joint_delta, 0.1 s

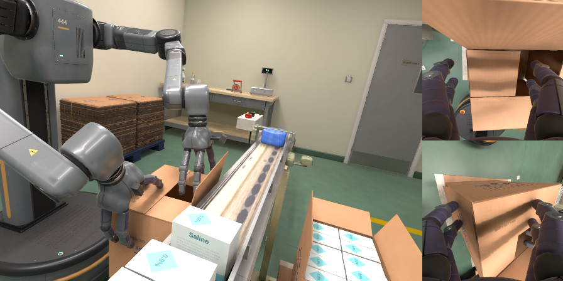R joints 74 68 -108 77 -46 56 78, 597 -308 651, 3 58 -82, 4 82 58, 147, tips 22 -78 175, 22 88 176, -22 89 176, -22 -79 175. L joints 91 2 -118 72 93 -57 158, 707 -118 683, 15 -7 -99, -6 -100 6, 151, tips 22 87 177, 22 -88 176, -22 -88 176, -22 87 176. Torso joints 511. Camera 886 -823 1031, -21 94 -28, 96 25 12

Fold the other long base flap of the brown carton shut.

R501500499500498499502484t500503502i500490503m500490503r500510502 Lt500501500i500500500m500500500r500500500
